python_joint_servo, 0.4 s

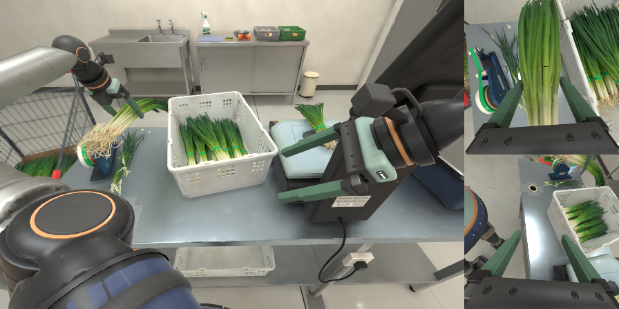R joints 119 15 -100 97 -34 48 -60, 328 144 313, -22 68 -70, 83 51 23, 80. L joints 66 118 -62 89 97 -74 -160, 263 694 236, 32 23 -92, 69 -72 6, 70. Torso joints 372. Camera 101 59 550, 54 52 -66, 69 -72 0
right.servo_j([2.075, 0.255, -1.737, 1.688, -0.592, 0.829, -1.056])
right.gripper.move(0.080)
left.servo_j([1.145, 2.056, -1.073, 1.550, 1.690, -1.284, -2.799])
left.gripper.move(0.070)
torso.move(0.372)

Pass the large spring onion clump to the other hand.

right.servo_j([1.855, 0.379, -1.719, 1.818, -0.483, 0.485, -0.918])
left.servo_j([1.066, 2.020, -0.701, 1.612, 1.695, -1.520, -2.501])
left.gripper.move(0.060)
